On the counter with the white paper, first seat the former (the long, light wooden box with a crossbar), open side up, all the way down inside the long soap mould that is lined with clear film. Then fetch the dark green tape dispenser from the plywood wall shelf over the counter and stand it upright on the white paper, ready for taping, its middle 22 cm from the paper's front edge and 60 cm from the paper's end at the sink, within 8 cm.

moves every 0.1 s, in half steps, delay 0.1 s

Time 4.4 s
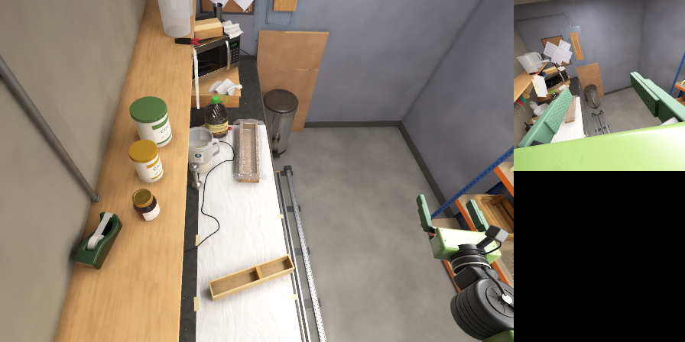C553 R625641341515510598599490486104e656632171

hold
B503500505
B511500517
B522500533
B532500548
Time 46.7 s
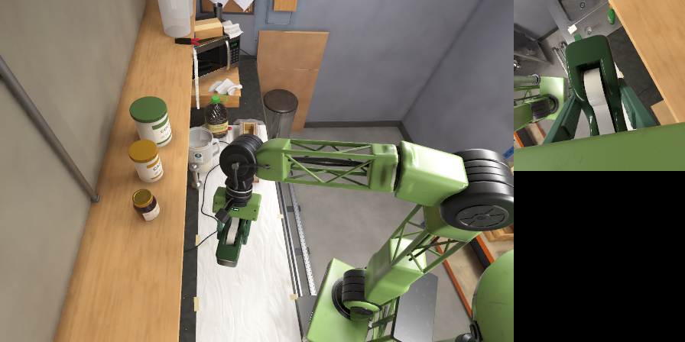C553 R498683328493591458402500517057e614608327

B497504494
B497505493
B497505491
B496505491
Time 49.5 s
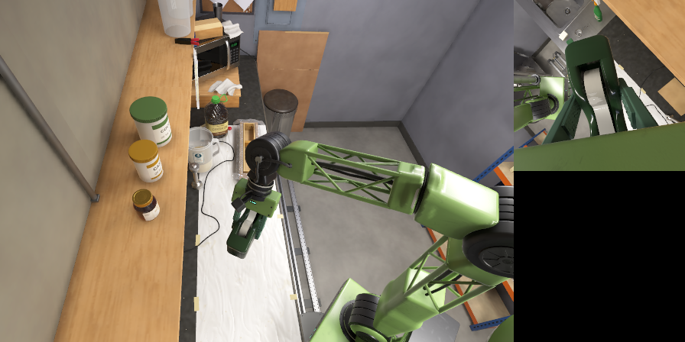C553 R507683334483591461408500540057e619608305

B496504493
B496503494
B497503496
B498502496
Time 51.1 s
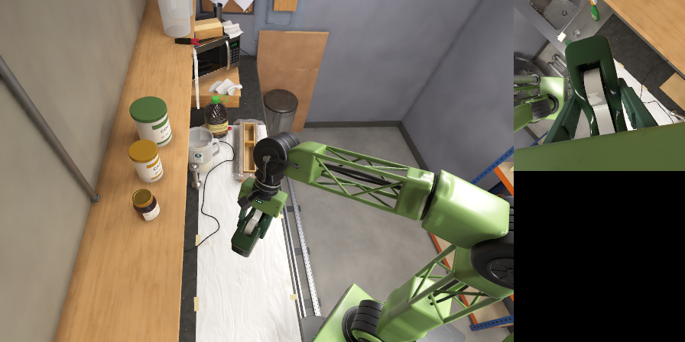C553 R511683335481591462411500545057e621608300

B494506489
B493506488
B492506488
B493507488
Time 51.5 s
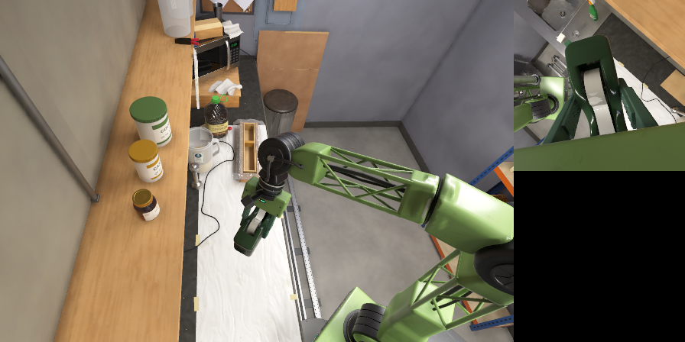C553 R513683335480591463412500548057e621608297

B492506487
B491506487
B492507486
B492507486
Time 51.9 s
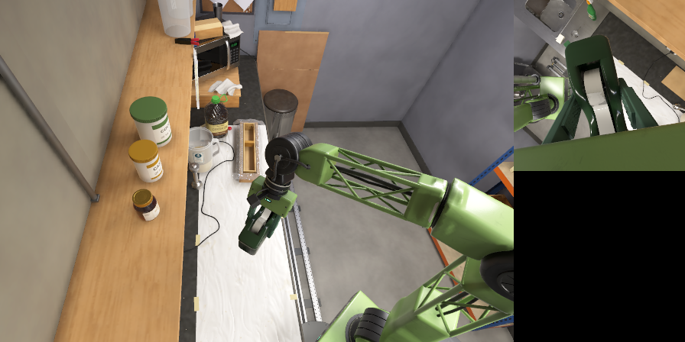C553 R516683336478591464414500552057e622608294

B492506487
B491506487
B492506487
B492506488
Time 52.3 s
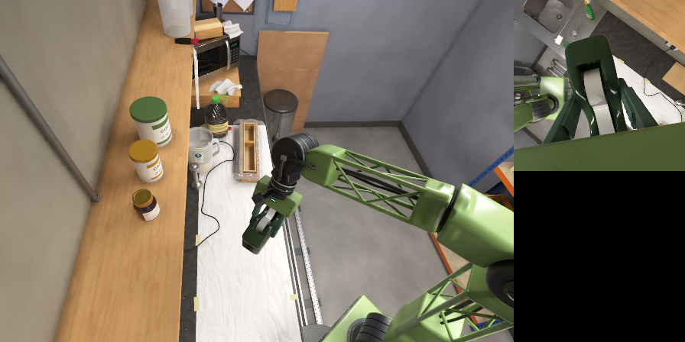C553 R519683336477591465416500555057e624608290

B492505489
B493504489
B494504490
B494504491
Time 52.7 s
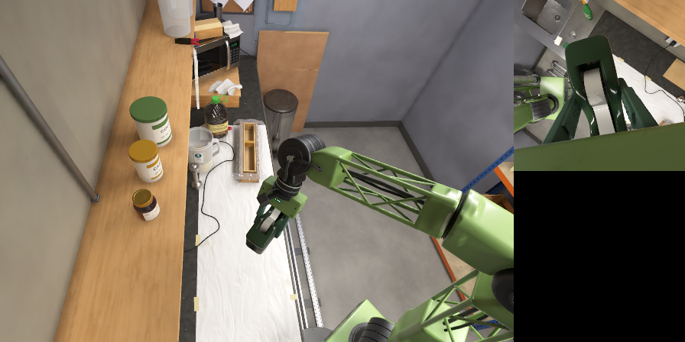C553 R521683337476591466418500558057e625608286

B494504491
B495503492
B496502494
B497502496
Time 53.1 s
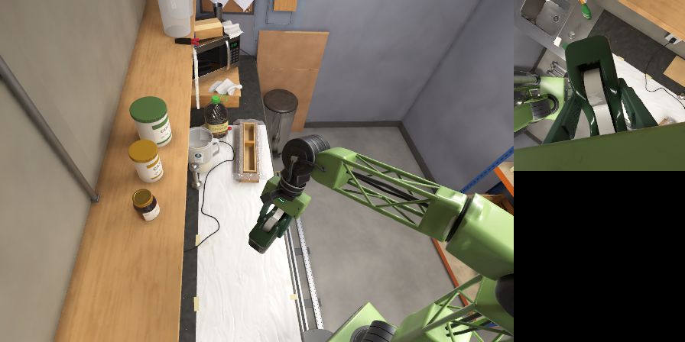C553 R523683337475591466420500560057e626608284

B498502497
B498501497
hold
hold
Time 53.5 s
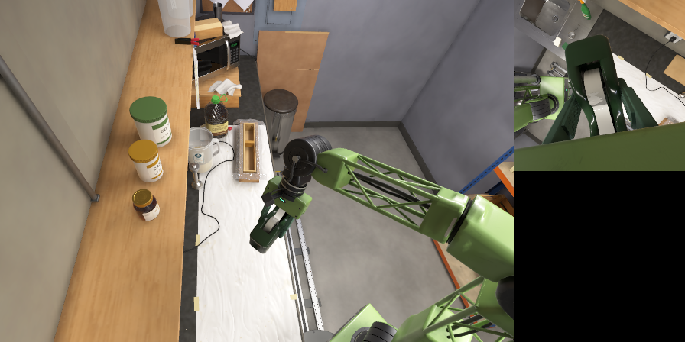C553 R524683337475591466420500561057e626608283

B499501498
B497502495
B495503493
B494503492
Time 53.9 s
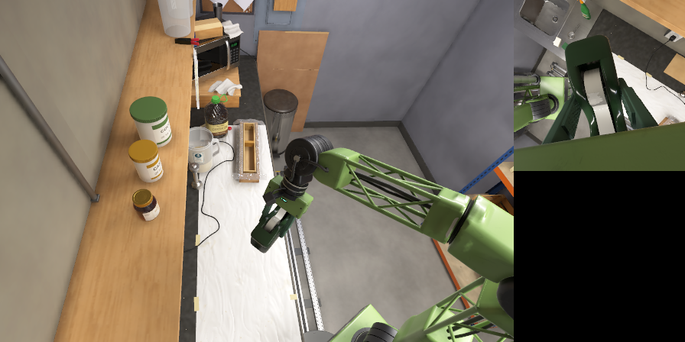C553 R525683337474591467421500561057e626608282

B493504491
B493505489
B492504488
B492504487
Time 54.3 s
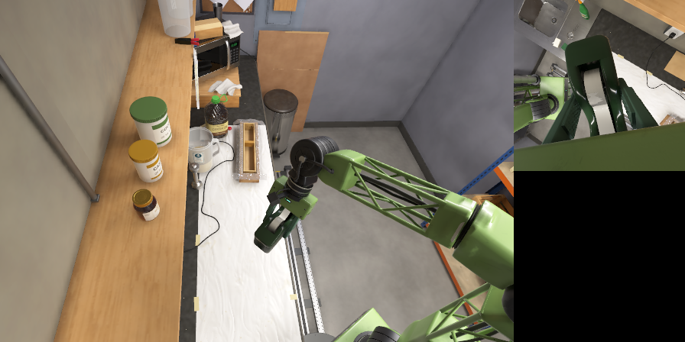C553 R527683337473591467423500564057e627608279

B492505487
B491504487
B491504488
B492504489
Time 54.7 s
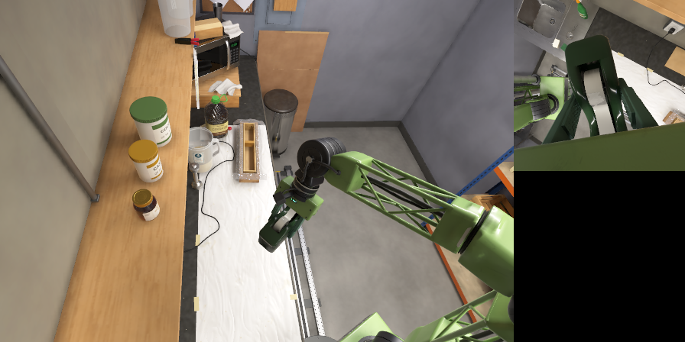C553 R531683337472591468426500567057e628608276

B493504490
B494503491
B495502493
B497502495
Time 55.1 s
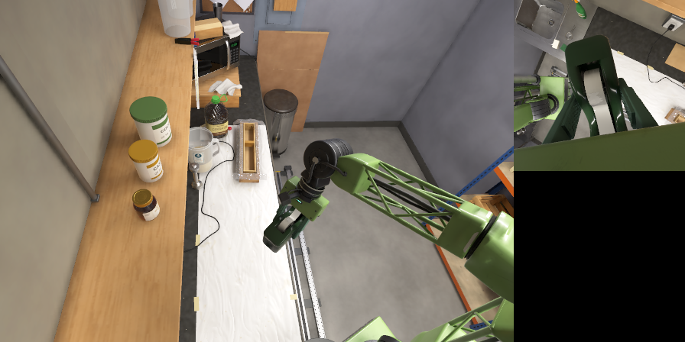C553 R534683337471591469428500569057e629608273

B498501497
hold
hold
hold
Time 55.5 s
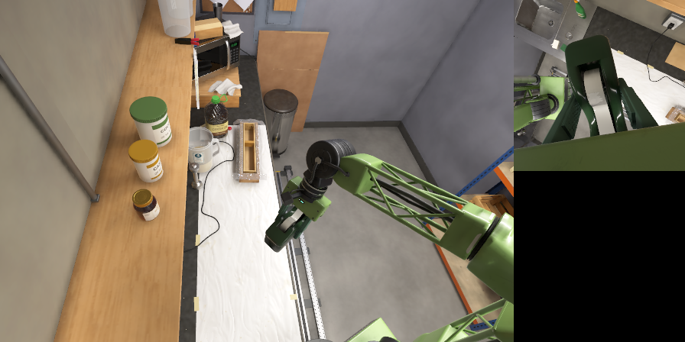C553 R535683337471591470428500569057e629608272

hold
hold
hold
hold
R496520510
